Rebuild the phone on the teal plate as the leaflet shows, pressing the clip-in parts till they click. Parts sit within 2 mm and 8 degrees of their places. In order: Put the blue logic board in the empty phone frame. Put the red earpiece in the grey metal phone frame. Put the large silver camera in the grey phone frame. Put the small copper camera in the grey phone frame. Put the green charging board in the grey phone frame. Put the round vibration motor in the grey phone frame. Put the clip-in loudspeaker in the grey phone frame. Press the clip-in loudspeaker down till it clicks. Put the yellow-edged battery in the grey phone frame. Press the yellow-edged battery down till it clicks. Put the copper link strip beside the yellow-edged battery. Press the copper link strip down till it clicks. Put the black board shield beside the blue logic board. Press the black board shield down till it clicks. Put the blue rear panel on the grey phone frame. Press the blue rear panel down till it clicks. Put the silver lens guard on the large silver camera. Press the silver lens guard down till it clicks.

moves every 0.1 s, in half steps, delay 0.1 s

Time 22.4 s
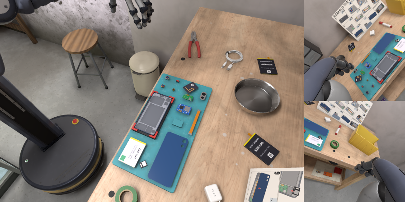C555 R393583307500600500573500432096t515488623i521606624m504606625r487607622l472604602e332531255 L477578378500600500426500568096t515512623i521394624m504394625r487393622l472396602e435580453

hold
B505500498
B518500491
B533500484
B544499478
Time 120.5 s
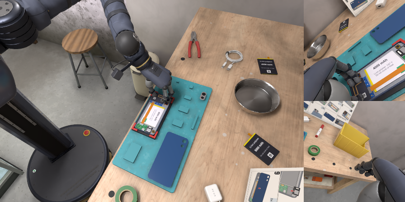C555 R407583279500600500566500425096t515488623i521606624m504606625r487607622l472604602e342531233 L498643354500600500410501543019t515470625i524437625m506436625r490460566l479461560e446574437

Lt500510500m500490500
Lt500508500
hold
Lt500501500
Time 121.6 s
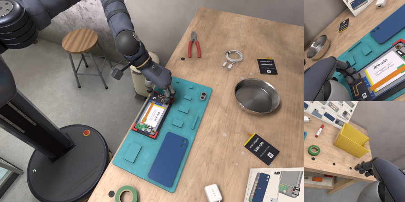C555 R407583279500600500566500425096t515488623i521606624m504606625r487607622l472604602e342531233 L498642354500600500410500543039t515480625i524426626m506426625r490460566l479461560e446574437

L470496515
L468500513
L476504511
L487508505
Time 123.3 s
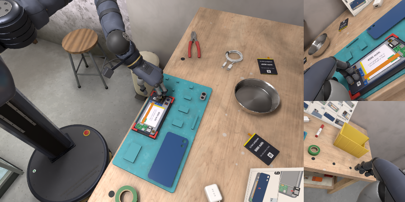C555 R407583279500600500566500425096t515488623i521606624m504606625r487607622l472604602e342531233 L491644356502600499410503543038t515480625i524427625m506427625r490460566l479461560e441572441

L504486489t500513500i500482500m501482501
L506480472i499486500m500481500
L511484445i499494500m499493499
L517492419i500502500m499502499
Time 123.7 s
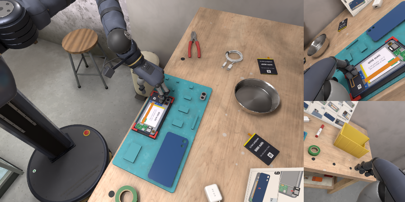C555 R407583279500600500566500425096t515488623i521606624m504606625r487607622l472604602e342531234 L492641352500600500410500543067t515491625i524410626m507409626r490460566l479461560e447574436

L524500401
L526502394m500503500
L524500395
L523498395
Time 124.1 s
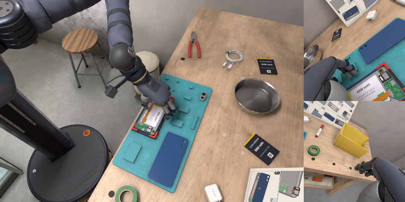C555 R408583279500600500566500425096t515488623i521606624m504606625r487607622l472604602e342531234 L497641330499600500410499543065t515493625i524413626m506413625r490460566l479461560e465578418

L521498395500498498500e558510398
L521500397
L520498412
L514500432
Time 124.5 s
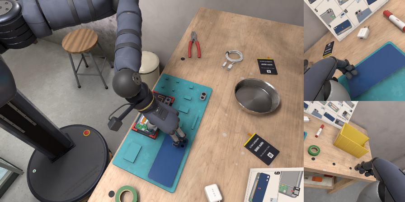C555 R407583279500600500566500425096t515488623i521606624m504606625r487607622l472604602e342531234 L502640308500600500409500542065t515493625i524413626m506413625r490460566l479461560e475580397

L509500455
L506500472
L503500487
hold
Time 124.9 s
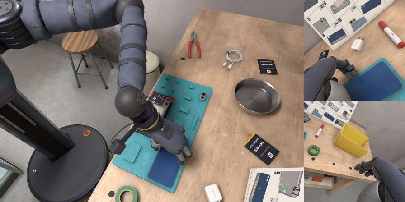C555 R407583279500600500566500425096t515488623i521606624m504606625r487607622l472604602e342531234 L504640298500600500409500542065t515493625i524413626m506413625r490460566l479461560e477581389

hold
hold
L500510498
L501522496
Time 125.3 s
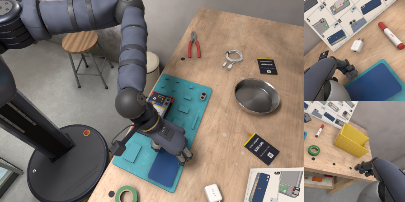C555 R407583279500600500566500425096t515488623i521606624m504606625r487607622l472604602e342531233 L504641298500600500409500542065t515493625i524413626m506413625r490460566l479461560e477581389

L502524498
L502516500500498500500
L500512500
L498508500
